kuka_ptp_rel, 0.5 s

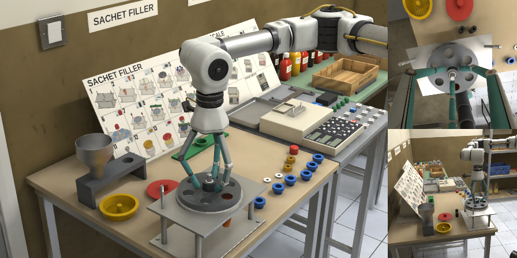R joints 85 58 -89 96 -93 87 17, 516 -273 144, 0 0 -100, -94 -35 0, 42, tips 0 -28 199, 24 14 199, -24 14 200. Torso joints 429. Base. Camera 371 715 776, 16 -88 -44, -98 -18 -1

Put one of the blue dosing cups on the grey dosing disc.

PTP_REL {A1 2.93, A2 1.11, A3 1.74, A4 1.06, A5 2.02, A6 4.03, A7 -0.16}
GRIP(46.6)
SET_thumb({thumb_x 0.0, thumb_y -1.9, thumb_z 0.0})
SET_index({index_x 1.8, index_y 1.0, index_z 0.0})
SET_middle({middle_x -1.4, middle_y 1.1, middle_z 0.1})
